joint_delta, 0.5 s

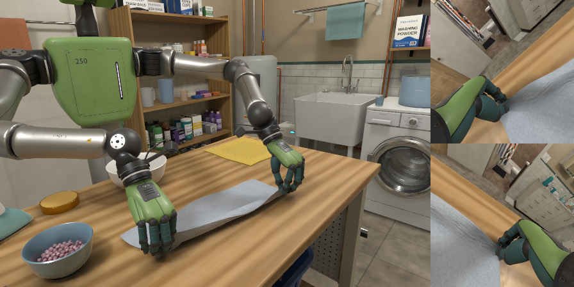R joints 66 19 -77 72 36 -62 56, 688 -53 28, 2 0 -100, 100 6 2, 0, tips 15 35 125, 22 49 125, 4 51 125, -13 49 122, -28 50 110. L joints 79 47 -99 77 54 -43 53, 685 314 28, 3 0 -100, -100 -6 -3, 0, tips 16 -36 124, 22 -50 126, 5 -51 125, -13 -49 122, -28 -51 109. Camera 1137 -223 390, -79 54 -31, 57 82 -4

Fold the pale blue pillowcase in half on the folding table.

R485515498531417531551545t501481499i499527500m499526500r500528499l500529499 L477518517529380533584545t499519500i499474500m499474499r501473500l501473500
